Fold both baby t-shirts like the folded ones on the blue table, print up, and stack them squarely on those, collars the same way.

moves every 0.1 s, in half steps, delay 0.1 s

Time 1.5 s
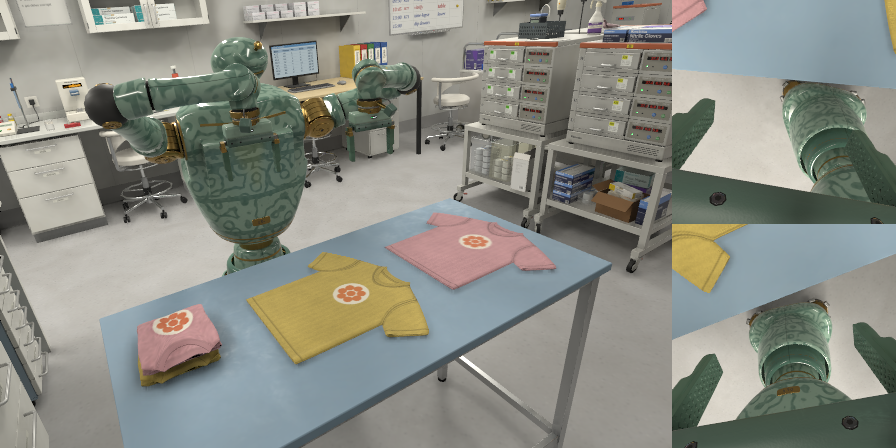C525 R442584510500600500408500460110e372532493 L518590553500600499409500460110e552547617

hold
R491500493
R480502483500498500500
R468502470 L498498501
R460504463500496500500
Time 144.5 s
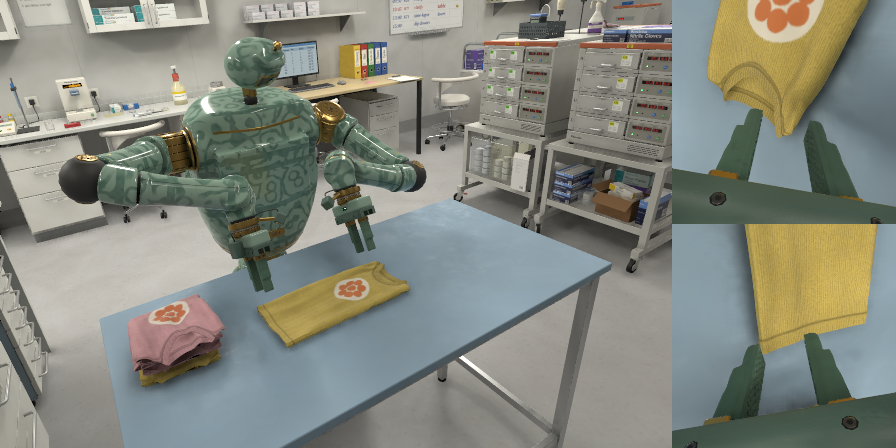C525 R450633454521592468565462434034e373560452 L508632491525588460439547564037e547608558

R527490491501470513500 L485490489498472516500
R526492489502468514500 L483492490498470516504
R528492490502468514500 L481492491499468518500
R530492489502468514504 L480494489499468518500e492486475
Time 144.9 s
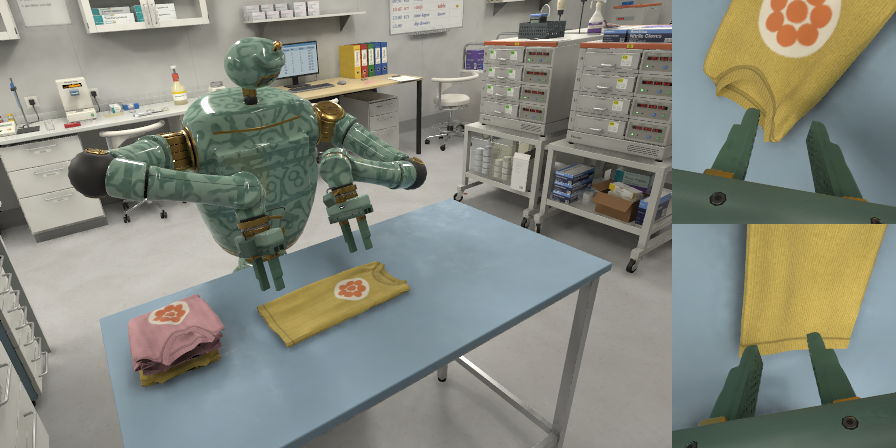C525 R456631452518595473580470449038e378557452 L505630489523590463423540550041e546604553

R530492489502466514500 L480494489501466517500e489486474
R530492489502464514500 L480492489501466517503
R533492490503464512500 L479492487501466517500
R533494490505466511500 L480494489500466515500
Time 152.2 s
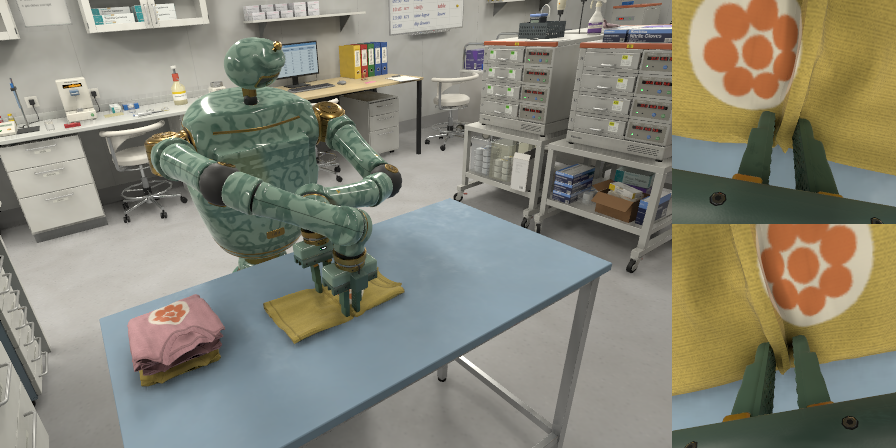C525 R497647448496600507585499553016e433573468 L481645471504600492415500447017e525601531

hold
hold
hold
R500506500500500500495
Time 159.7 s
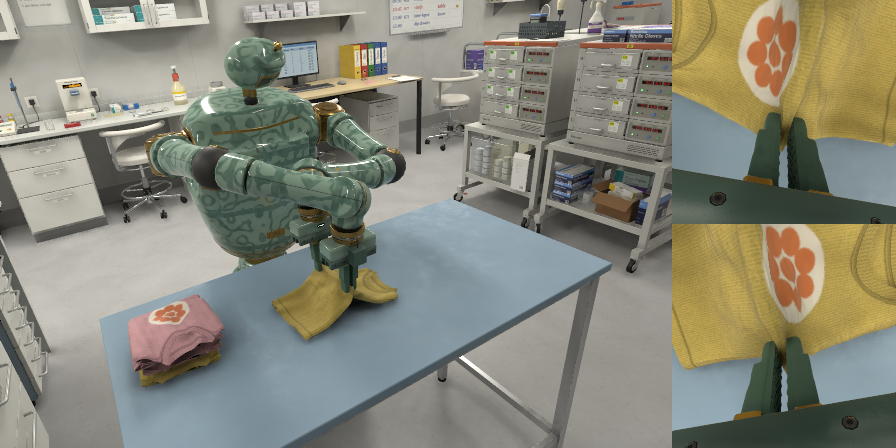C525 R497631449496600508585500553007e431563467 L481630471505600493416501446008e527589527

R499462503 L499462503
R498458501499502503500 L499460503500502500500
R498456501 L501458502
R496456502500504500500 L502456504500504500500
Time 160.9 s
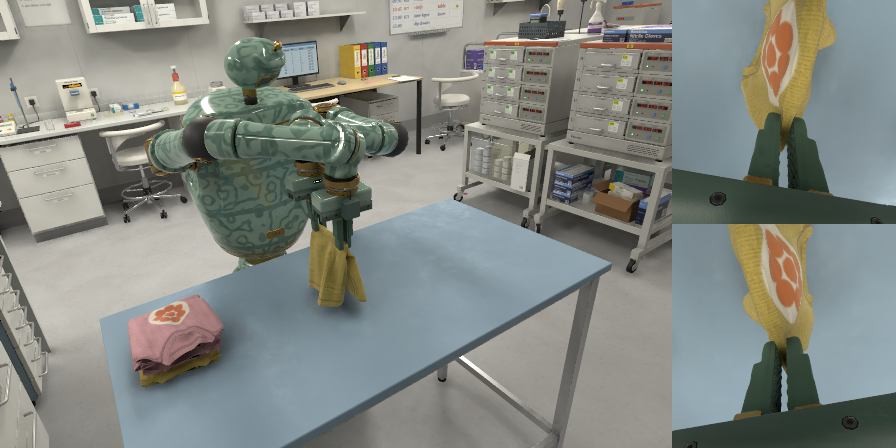C525 R495605449496600508589500545007e429549469 L482604472504600493411500454008e529570526

R494466501501516502500 L508466508500516500500
R494466501501520502500 L512468508500520500500
R493468503500524500500 L515468509500524500500
R490468502500528500500 L517468510500528500500
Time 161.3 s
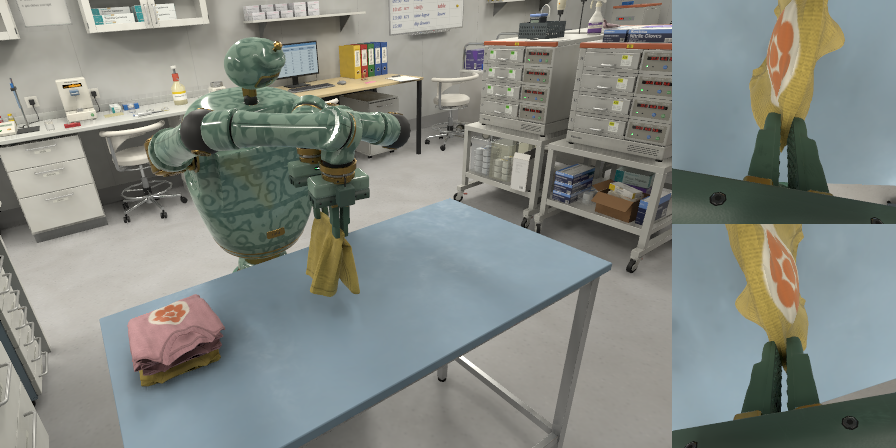C525 R494598449496600508594501534007e429545470 L484597473503600492406500466008e530565527

R490470502500530500500 L517470510502530499500
R491472504500532500500 L519472509500532500500
R489472505500532500500 L521472508500532500500e514478513
R487472506500534500500 L521474508500532500500e515474515
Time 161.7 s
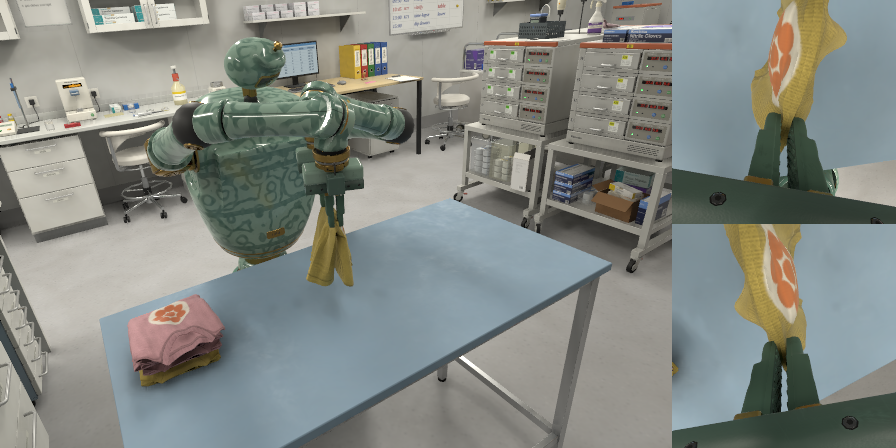C525 R492592449498600509599500513006e426541469 L488591475501600492401500487008e533563529

R487476506500534500500 L520476507500532500500e515484515
R487480506500532500500 L519480505500534500500e512488512
R488482507500532500500 L519482505500532500500e512486512
R488482507500530500500 L517484504502530499500
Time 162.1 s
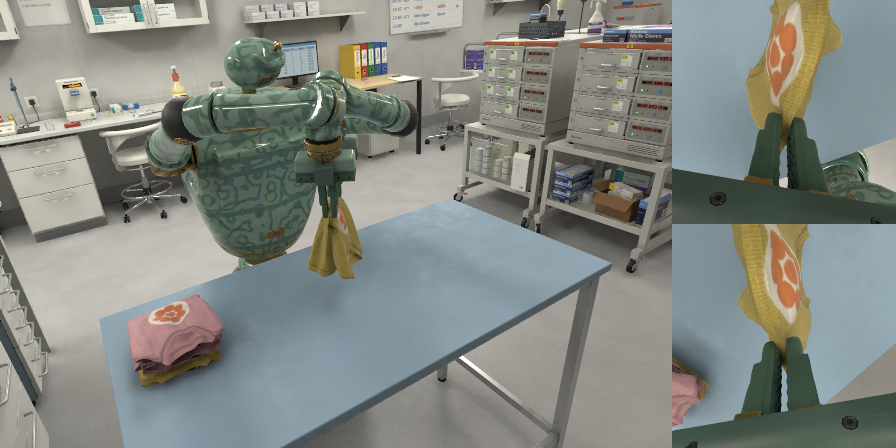C525 R490588450501600509599500489006e421538468 L492586476499600492401500511008e536559532

R488484507500528500500 L514486503502528499500
R490486507500528500500 L513486501500526500500e506488508
R488488507500526500500 L513488501500526500500e506488508
R489488509500526500500 L513488501500526500500e505490507
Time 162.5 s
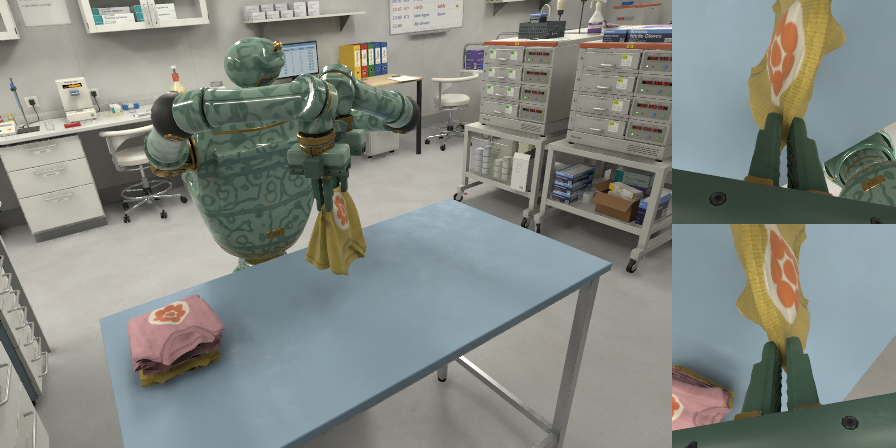C525 R488585451503600508595500468006e417536467 L496584476497600493405500531008e538557534

R488490507501526502500 L513488499500526500500e505492507
R491490508501526502500 L512488497500526500500e502492504
R491488508500526500500 L512488497500524500500e503490507
R489490511500524500500 L510490498500524500500e503490507
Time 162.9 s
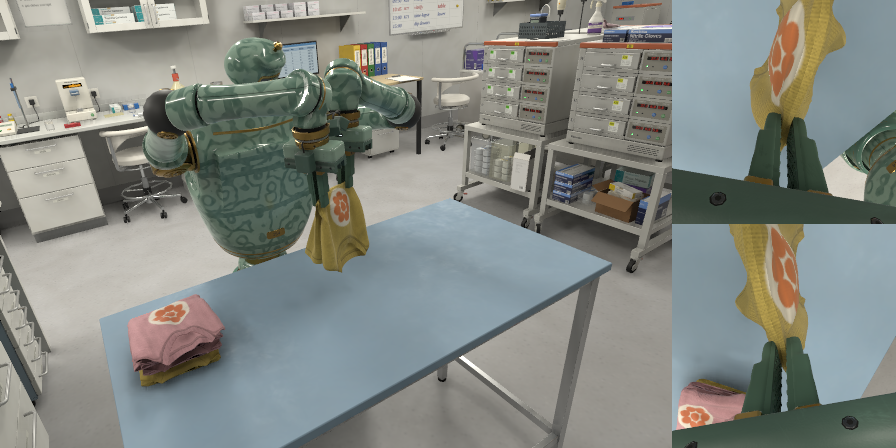C525 R486583453503600508587501451006e414534467 L498581476496600493412500548008e538555535

R491492508500524500500 L510492498500524500500
R491492508500524500500 L509492496500524500500
R491492508500524500500 L509494496500524500500e501500502
R491492510500522500500 L507494497500522500500e498490501
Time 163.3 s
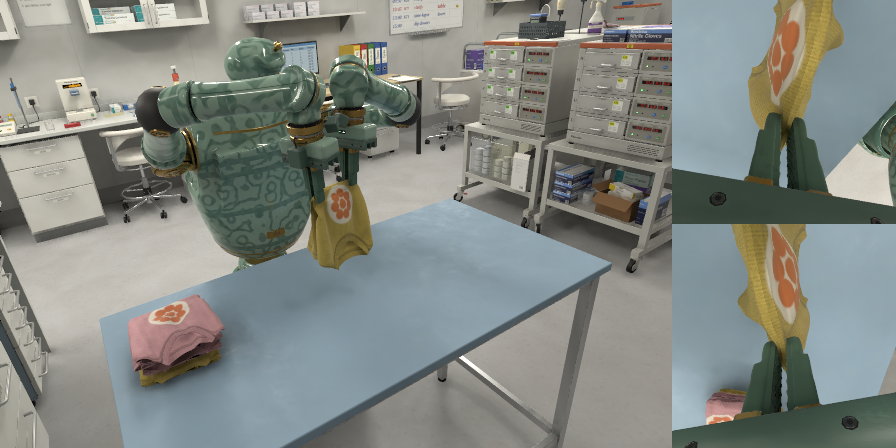C525 R484581454505600507578500437006e411533466 L501580475495600494422499563007e538554536

R491494510500522500500 L507494497500522500500
R493494509500522500500 L508494494498520501500
R493496509500520500500 L507496495498520501500
R493496509500520500500 L507496495500520500500
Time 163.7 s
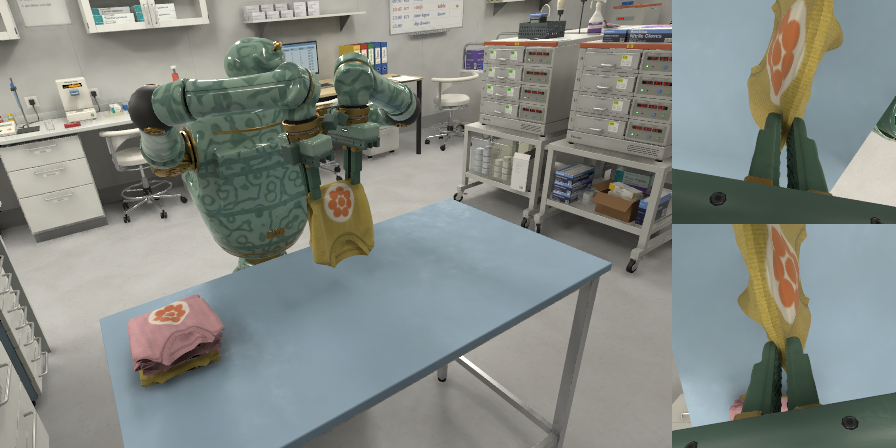C525 R482580456506600506567500425006e408532466 L502579474493600495433499574007e538553535

R493496509500518500500 L505496496499520498500
R493496509500518500500 L503498497499518498500e497494499
R495498509500516500500 L505498496500516500500
R496498506500512500500 L504498498500510500500
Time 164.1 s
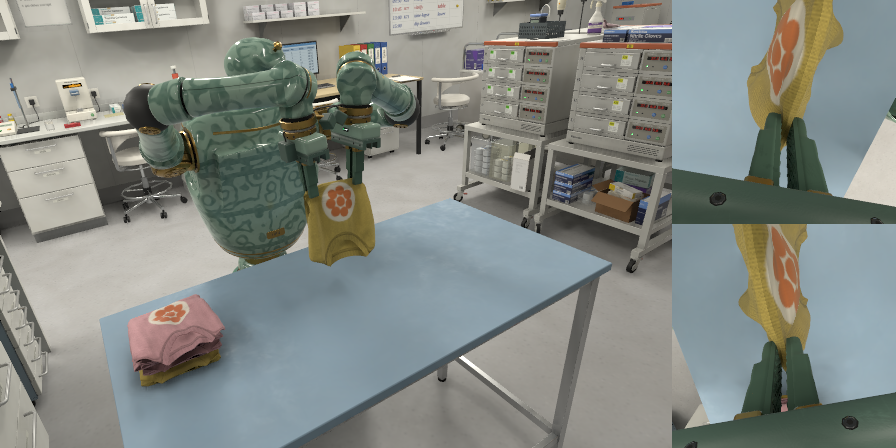C525 R481580458507600505556500417006e406531465 L503579473493600496444500583007e538554535

L500498500
hold
hold
hold
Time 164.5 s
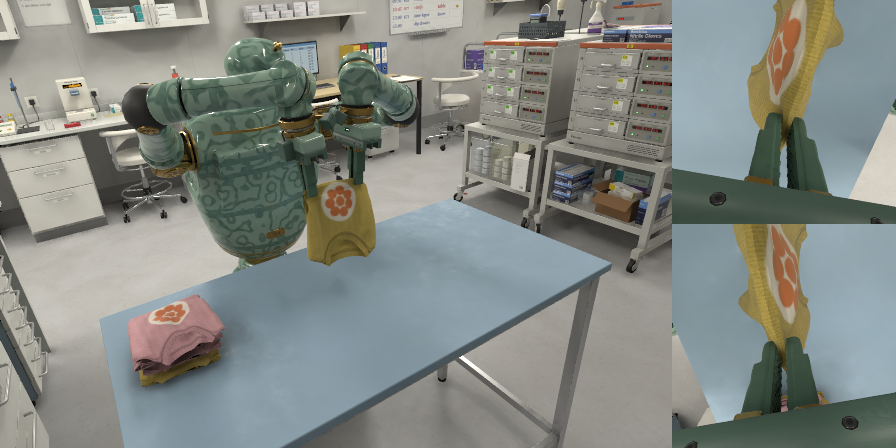C525 R481579458507600504553500415006e405531465 L504579472493600496446500584007e537553535

hold
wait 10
B500499500
B498495500
B496489500
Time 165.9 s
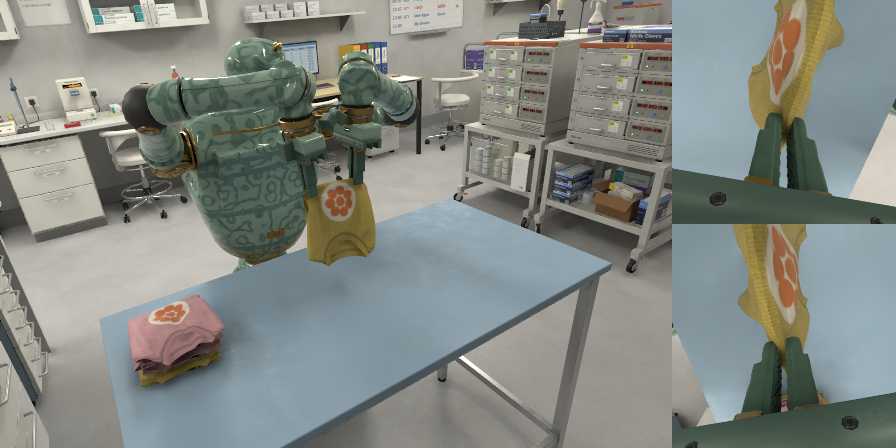C525 R481579458507600505553500415006e405531465 L504579472493600496446500584007e537553535

B493482500
R496498500 B491475500
B488469501
B486463501
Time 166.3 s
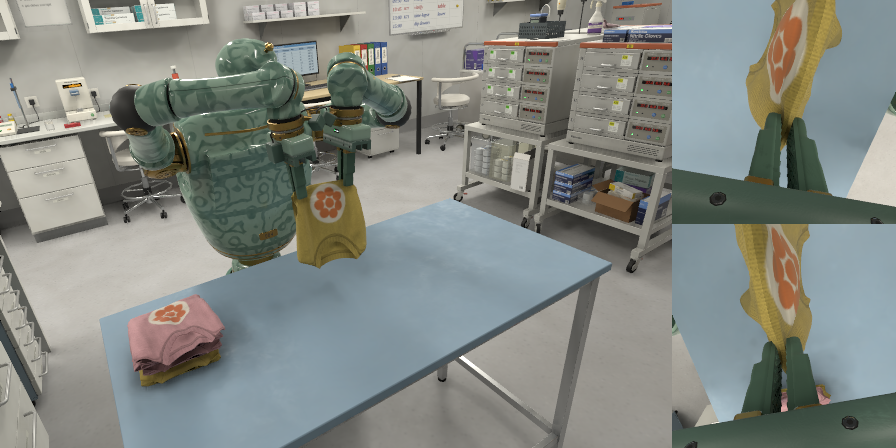C525 R474579457507600505553500415006e398531464 L497579471493600496446500584007e530553533

B484458501
B483453500
B481450500
B480447501
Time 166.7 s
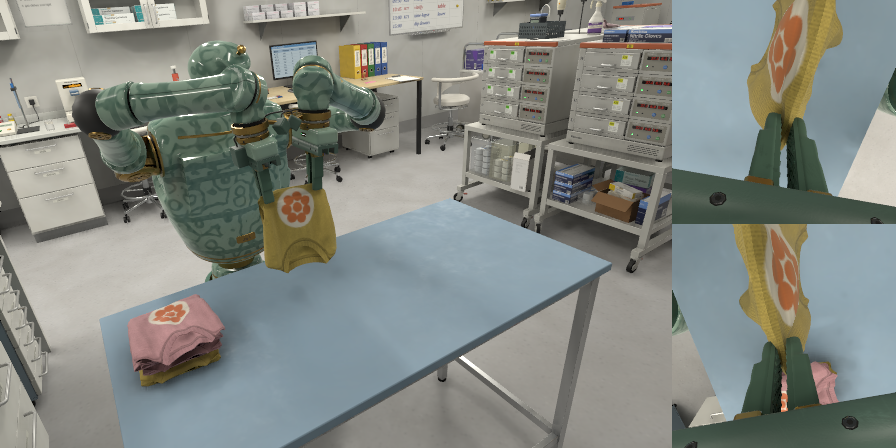C525 R456579454507600505553500415006e381531460 L479579468493600496446500584007e512553530

B480445501
B479444501
B479444501
B479444501
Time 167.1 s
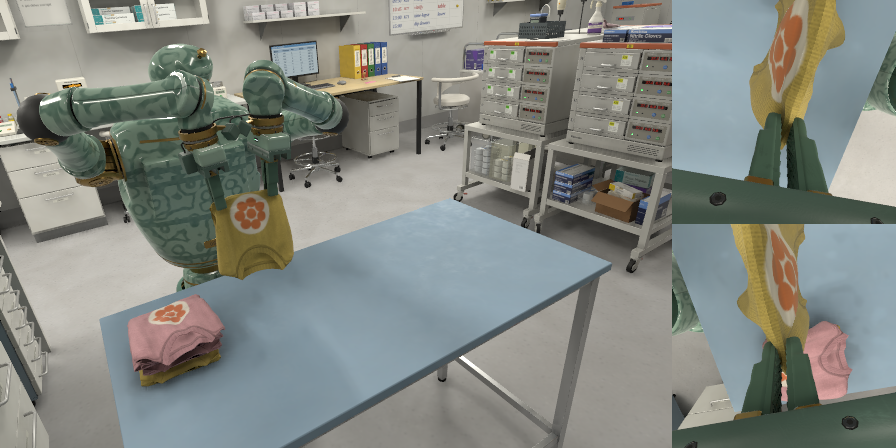C525 R433579449507600505554500416006e357531455 L456579463493600496446500584007e489553526

B480445501
B480447500
B482451500
B483455500
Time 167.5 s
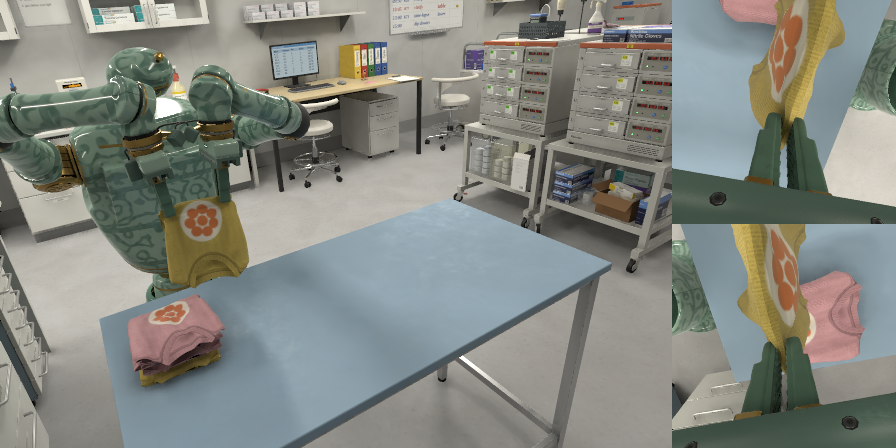C525 R409579444507600505554500416006e334531451 L432579458493600496446500584007e465553521

B485460501
B487465501
B489470500
B491477500
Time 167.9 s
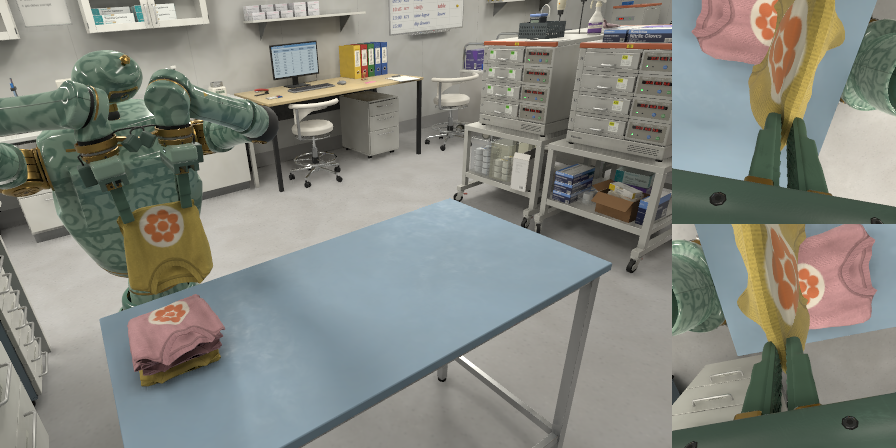C525 R391579441507600505554500416006e316531447 L414578455493600496445500584007e447553518

B493483500
B496491500
hold
hold
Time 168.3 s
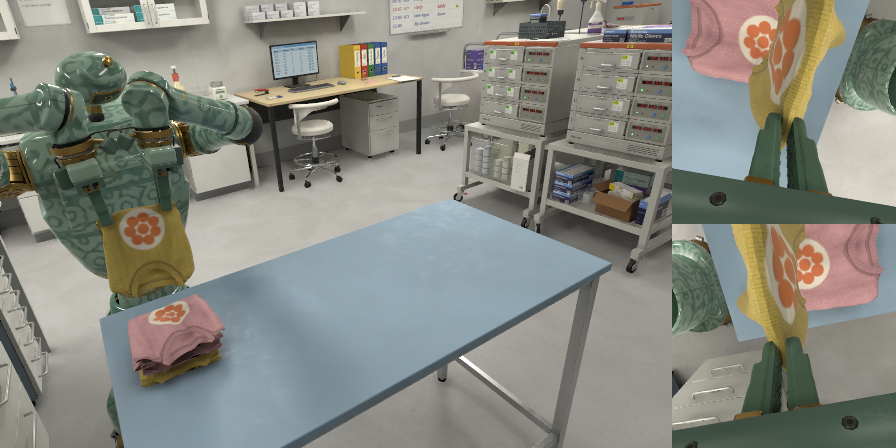C525 R383579439507600505554500416006e308531445 L406578453493600496445500584007e439553516

hold
hold
hold
hold
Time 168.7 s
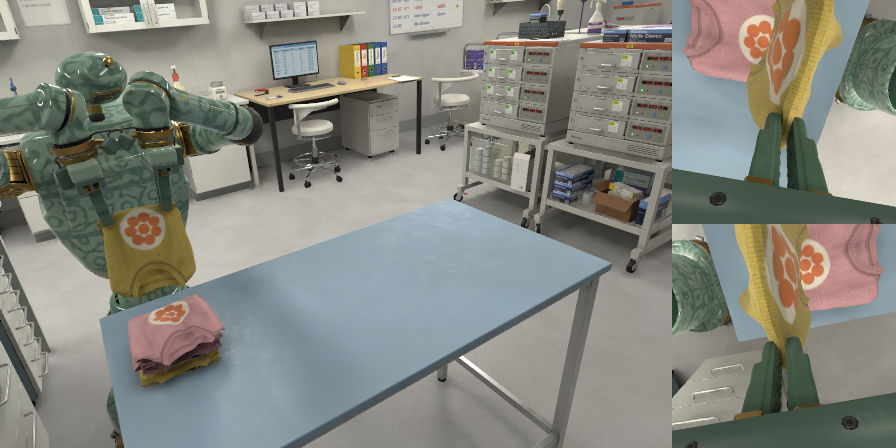C525 R384580439507600505554500416006e308531445 L406579454493600496445500584007e439553516

hold
hold
hold
hold
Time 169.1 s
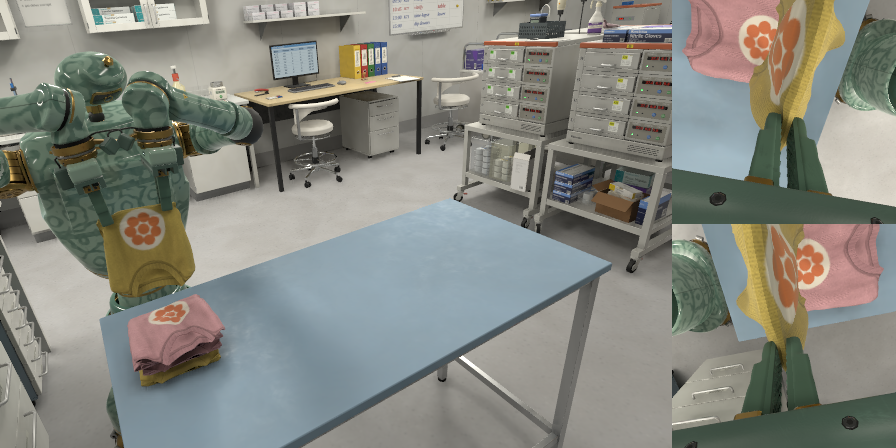C525 R383579439507600505554500416006e308531445 L406579454493600496445500584007e439553516

hold
hold
hold
hold
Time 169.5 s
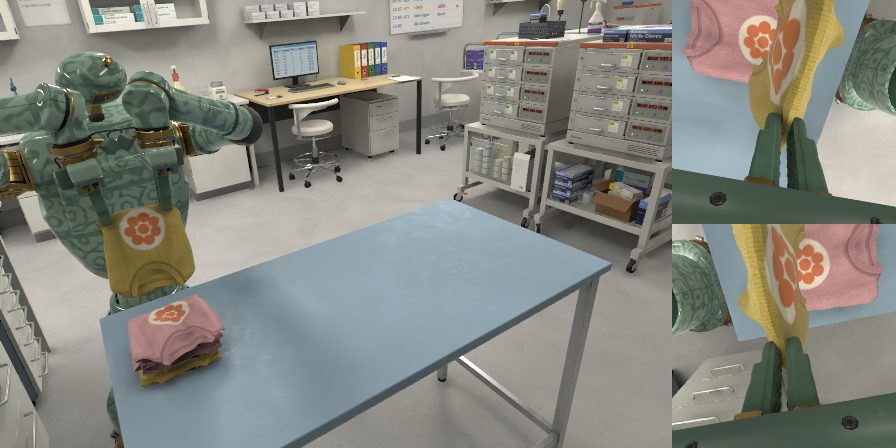C525 R383579439507600505554500416006e308531445 L406579454493600496445500584007e439553516

hold
hold
hold
hold
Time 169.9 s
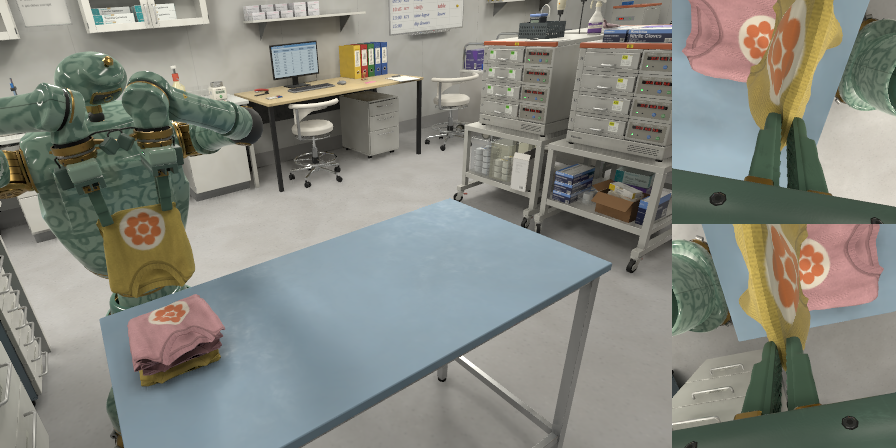C525 R383579439507600505554500416006e308531445 L406579454493600496445500584007e439553516

hold
hold
R504500494497500497500 L504500494497500497500
R507502486494502496500 L509500485494500496500
R511502480491502493500 L513502479491500493500
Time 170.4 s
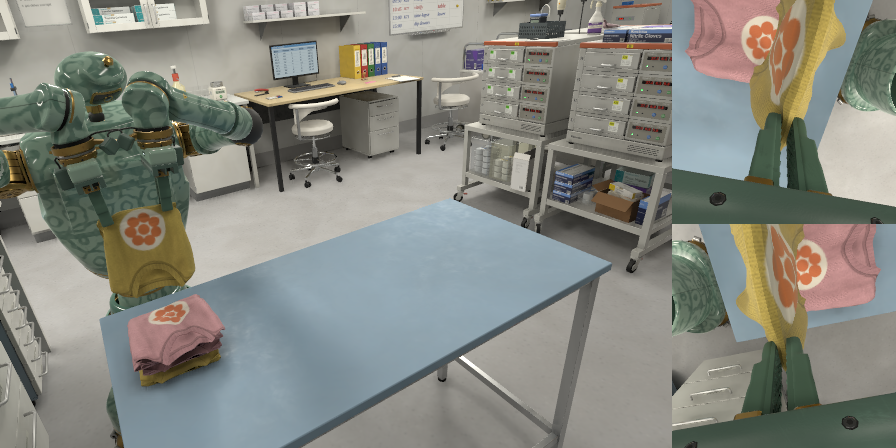C525 R384580438508600503554498416006e308531445 L407579453494600494445502584007e439554516

R514502477488502492500 L514504477488500492500
R515502474485502491500 L515504474486502493500
R516504471485502491500 L518504471485502491500
R519504468485502491500 L521504467485500489500
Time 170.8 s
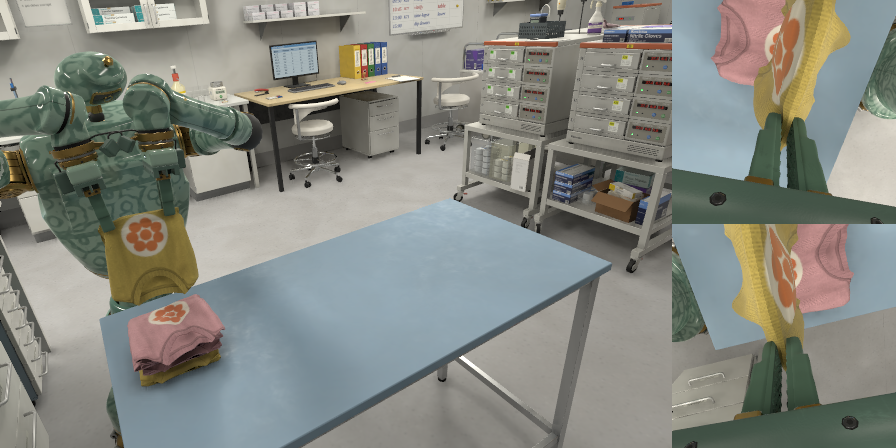C525 R387580433513599494552488416006e308532445 L410579447499599486446511584007e439556515

R520504465485502489500 L520504465485500489500
R519506463485502489500 L521504463483500490495
R519506463484502487500 L521506463482500488500
R523504462482502488500 L523506462482500488500e491536489
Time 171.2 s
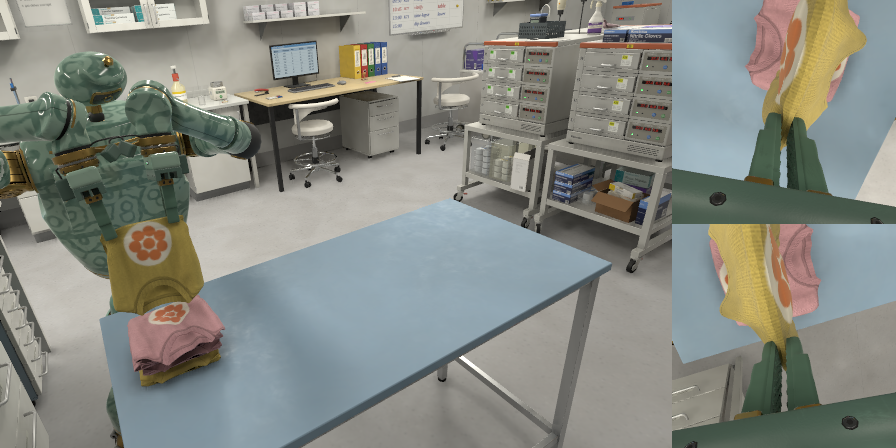C525 R391582425520597484550476417006e308533444 L414581440506597475448525582007e437561513

R523504462482504488500 L523504462482502488500
R523506462481504486500 L525504461482502488500
R522506460481502486500 L525504461481500486500
R520504461482502488500 L523506462479500487500
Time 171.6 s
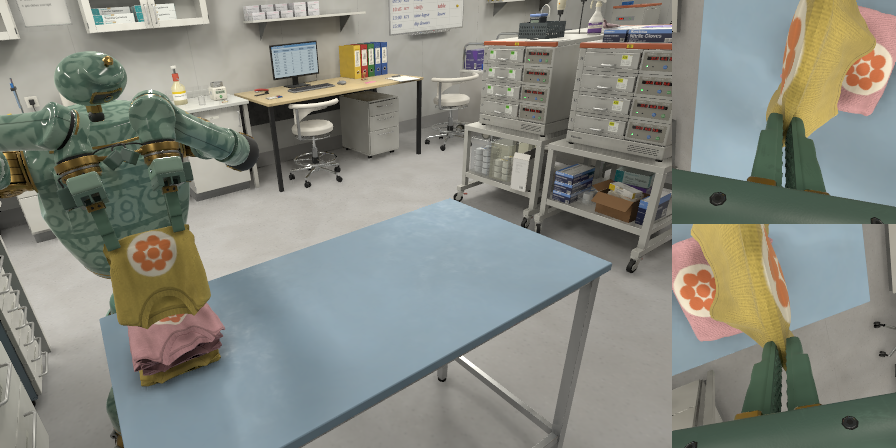C525 R396583417528592471546461420006e309535443 L420582431514592463451538578005e435568510

R521504463482502488500 L523504462479500487500
R522506465482502488500 L524504464482502488500
R520504465484502487500 L522504465485502489500
R518502466485502489500 L518504466485500489500
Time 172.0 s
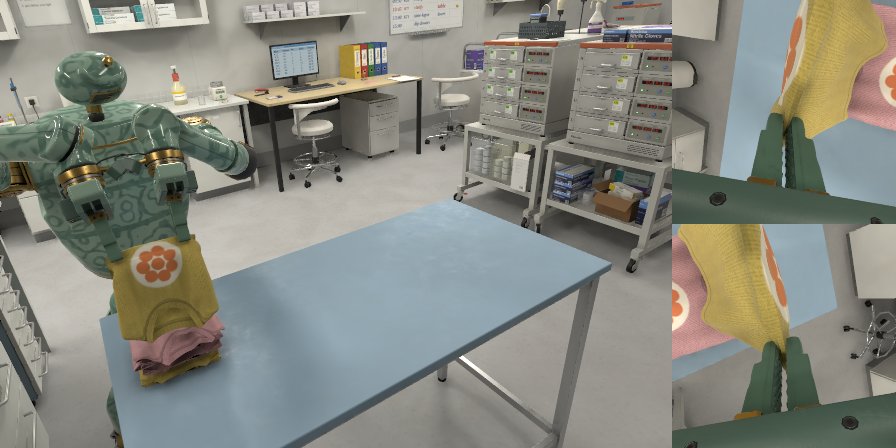C525 R401585409535585460541448425006e310538442 L424584423521585452455552573005e434573509

R517502469485502489500 L517502469485500489500
R515504474487502490500 L517504473485500491500
R514502477487502490500 L516502476487500490500
R513502479490502491500 L513502479488500492500
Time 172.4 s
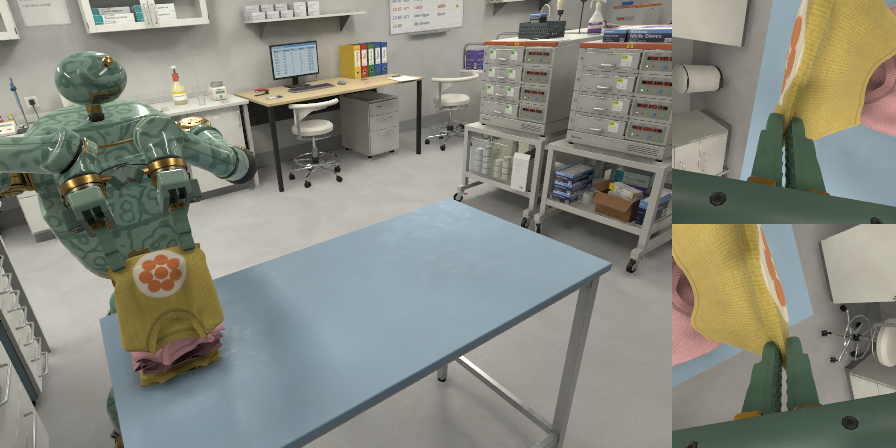C525 R404586403540578452536438430006e310541441 L428585417526578444459562567005e433576509

R510502483491500493500 L510500483491502493500
R504500489 L505500491
L501500497497500499500
hold
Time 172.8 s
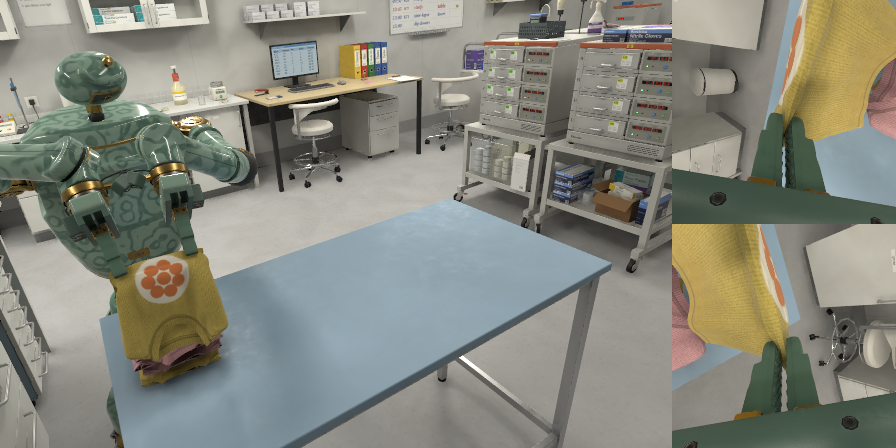C525 R406586400543574448533434433006e311543440 L430585413529574440462567564005e433577509

hold
hold
hold
hold
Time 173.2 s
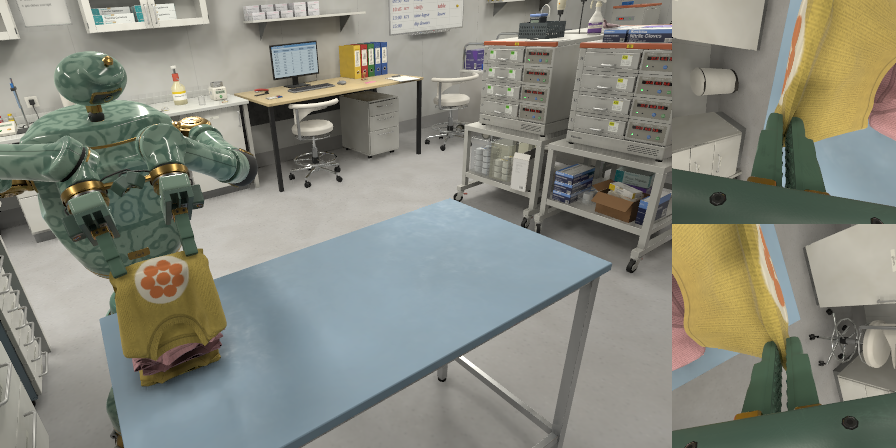C525 R406586400543574448533433433006e311543440 L430585413529574440462567564005e433577509

hold
hold
hold
hold
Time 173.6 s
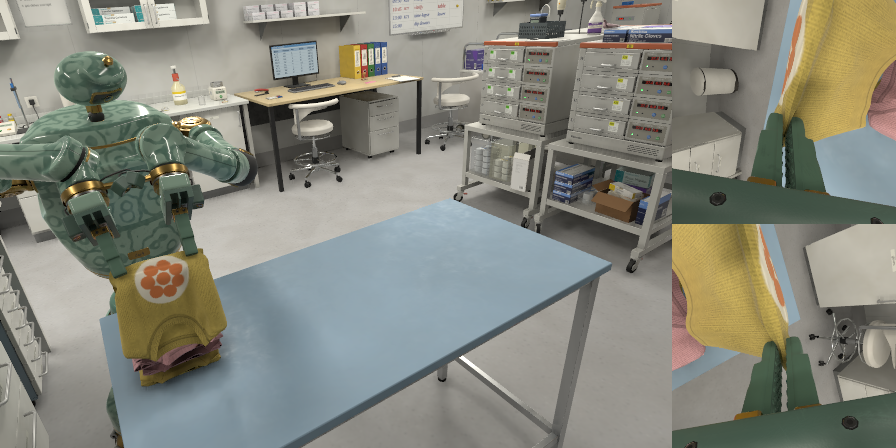C525 R406586400543574448533433433006e311543440 L430585413529574440462567564005e433577509

hold
hold
hold
R500506496 L500506496
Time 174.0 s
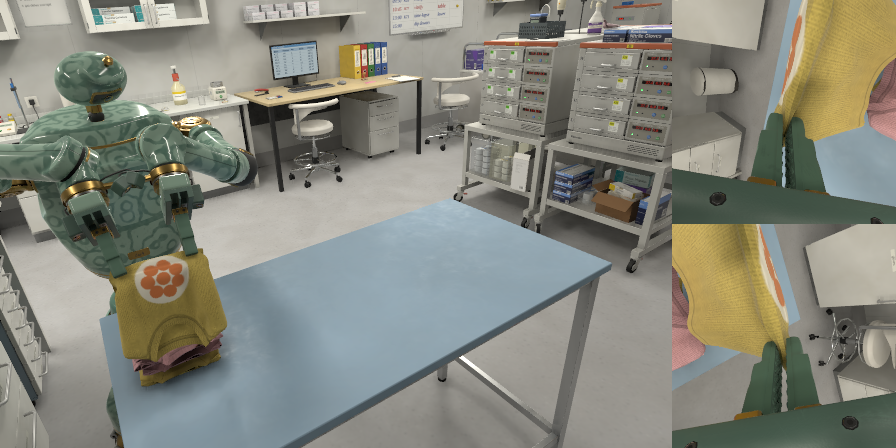C525 R406586400543574448533433433006e311543440 L430585413529574440462567564005e433577509

R502516490497502499500 L501514493
R502520490 L501520493
R502520495 L500520496
R500518500 L499518498
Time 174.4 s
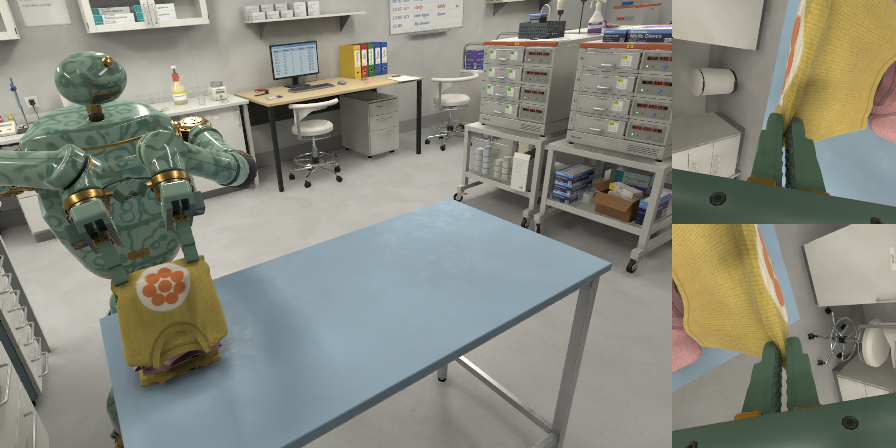C525 R407590398543573447533433434006e312544440 L431589412529574440462567564005e433578509

R499520503500500500500 L498518501
R494520507 L497520508
R492520512 L493520514
R490514517 L491514519
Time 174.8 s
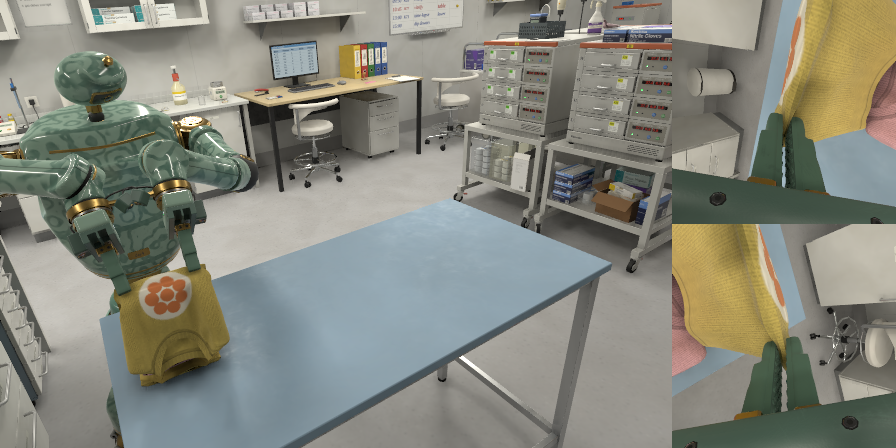C525 R406594399542573447533433433006e312546439 L430593412529574439462567564005e433581510

R489508520 L490510522
R486504523 L488506523
R484504524 L486504523
R485502526e489486500 L485502526
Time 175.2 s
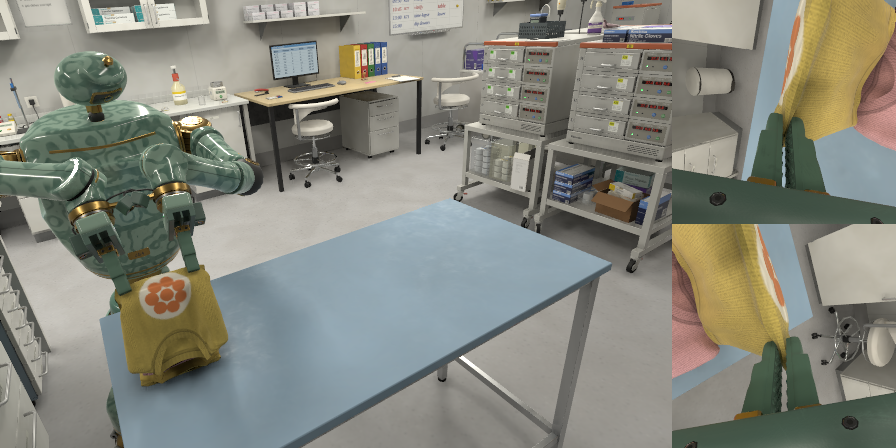C525 R404596403543573447533433434006e309546438 L428595417529574439462567564005e435584512

R487502525 L485502526
R487502525503500501500 L487502525
R484504524 L486502523503500501500
R484504524 L486504523
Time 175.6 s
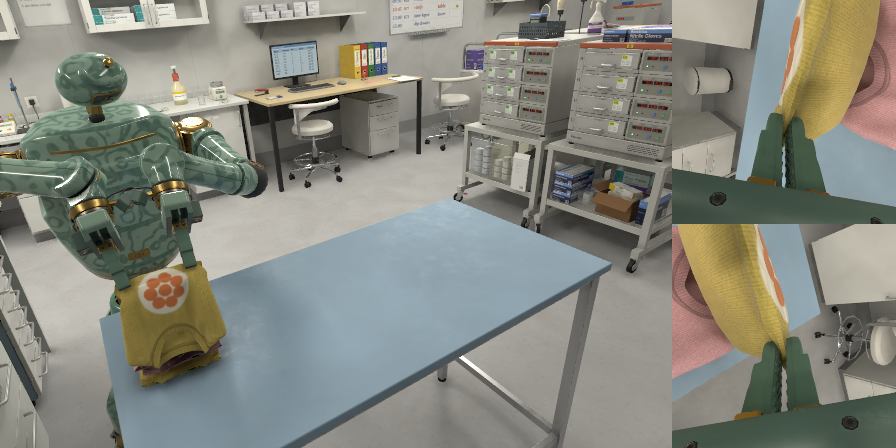C525 R401597408542574448533434433006e306544438 L425596422529574439462567564005e438587514

R486504523501500502500 L486504523
R488504523 L488506523
R488506523503500501500 L488506523503500501500
R489508520 L487508521
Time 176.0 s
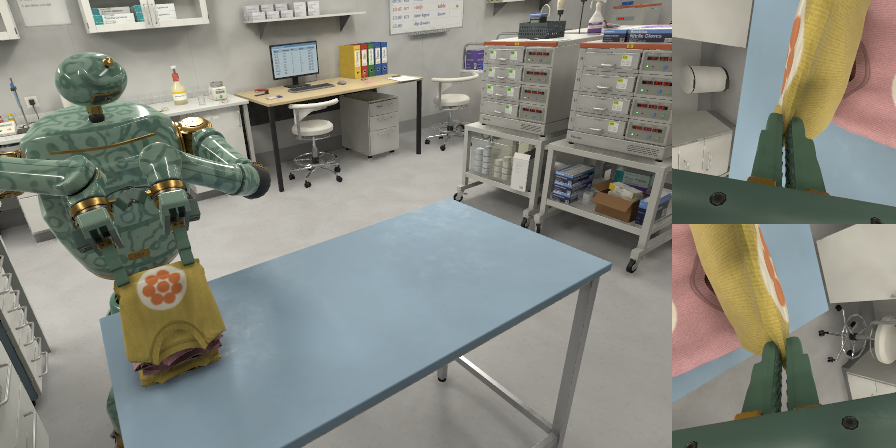C525 R398598413542575448533434432006e304543438 L422597426528575440461566564005e439588516

R489508520 L489508520
R489510520501500502500 L489508520
R490510517 L489510520
R489510515 L490510517
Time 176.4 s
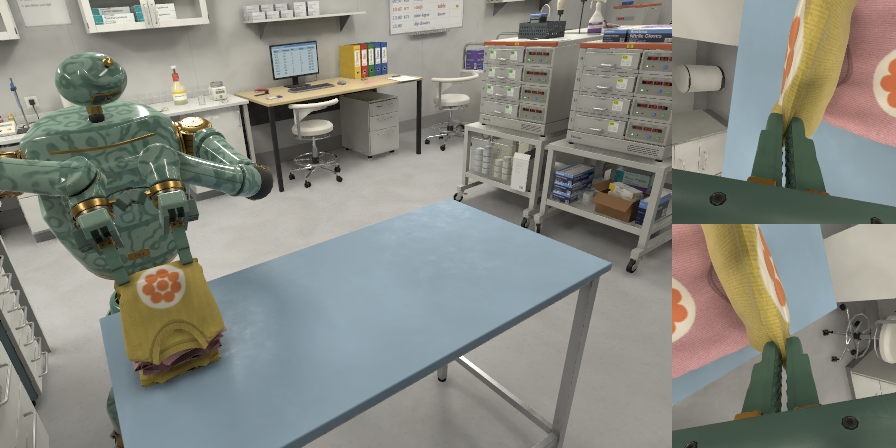C525 R396601417541576449534435432006e303543438 L420599430528576441461565565005e440590517

R491510515 L491510515503500501500
R494506511
hold
hold
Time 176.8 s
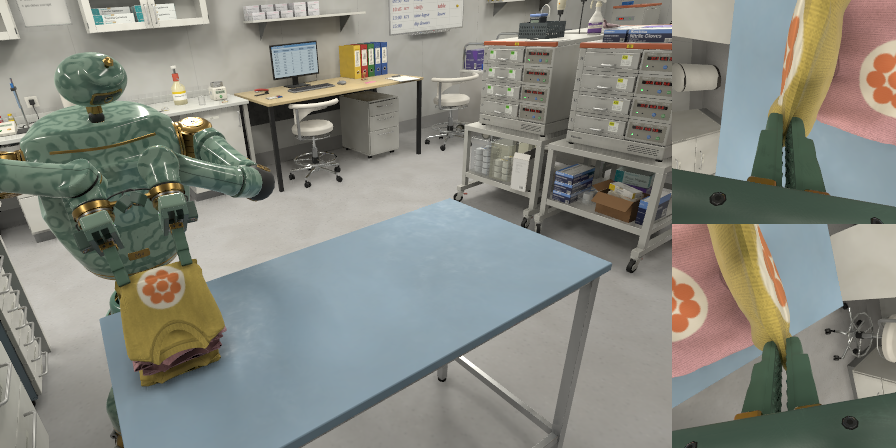C525 R395602419541576449534436432006e302543438 L419601432527577442461564566005e441591518

hold
hold
hold
L498498501
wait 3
R494504507502500499500 L495504509
R490510513503500501500 L492512517
R488516518e500500500 L489518520500500500500
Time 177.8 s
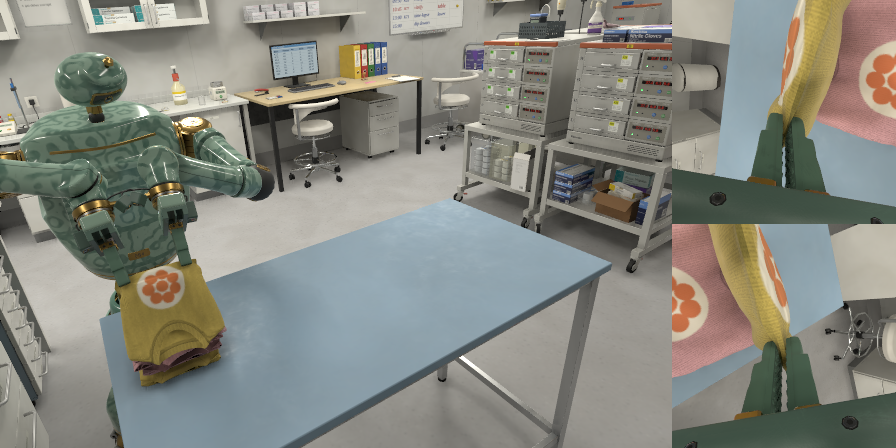C525 R395603419541576450534436431006e302543437 L418601433527577442460564566005e441591518

R489516520503500501500e498498501 L491518519501500502500
R489518520503500501500 L491518519503500501500
R489520520503500501500 L489522520503500501500
R489524520503500501500 L487524521503500501500
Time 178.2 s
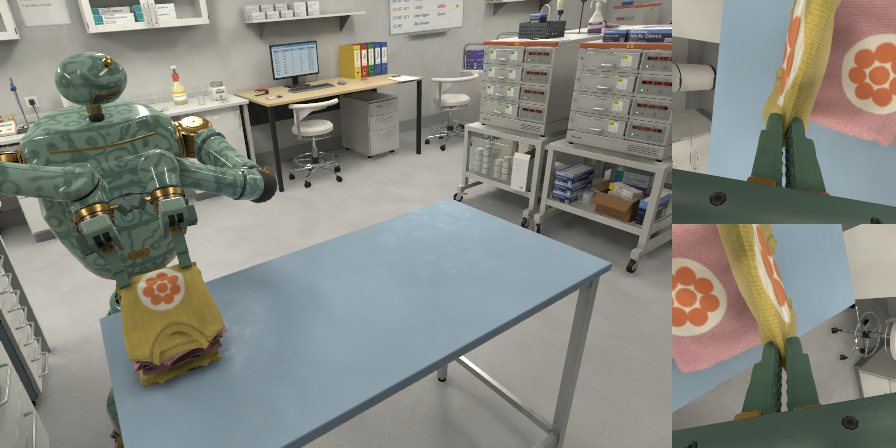C525 R392606423541577451535437430006e301544437 L416605437527577442460563566005e442594521

R489524520503500503500 L487524521503500501500
R488526518 L489524520503500503500
R490526517503500503500 L491526519503500503500
R490528517e498530490 L492528517503500503500
